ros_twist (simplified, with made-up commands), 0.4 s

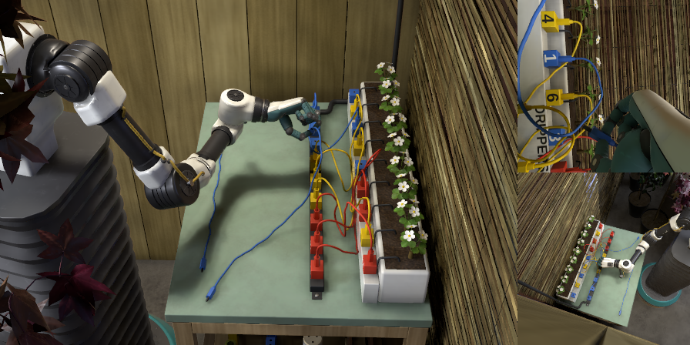R 396 -567 176, -23 -81 -54, 79 -48 38, 0, tips 19 36 105, 19 56 108, 7 45 63, -10 43 56, -22 42 51. Base. Camera -960 -911 1242, 71 27 -65, 32 -95 -4

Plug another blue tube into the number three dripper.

twist: {linear: {x: -0.020, y: -0.168, z: -0.032}, angular: {x: -0.46, y: 0.71, z: 0.75}}
gripper: {position: 0.000}
thumb: {thumb_x: 0.000, thumb_y: 0.000, thumb_z: 0.000}
index: {index_x: 0.000, index_y: 0.000, index_z: 0.000}
middle: {middle_x: 0.000, middle_y: 0.000, middle_z: 0.000}
ring: {ring_x: 0.000, ring_y: 0.000, ring_z: 0.000}
little: {little_x: 0.000, little_y: 0.000, little_z: 0.000}
cmd_vel: {linear: {x: 0.000, y: 0.000}, angular: {z: 0.000}}
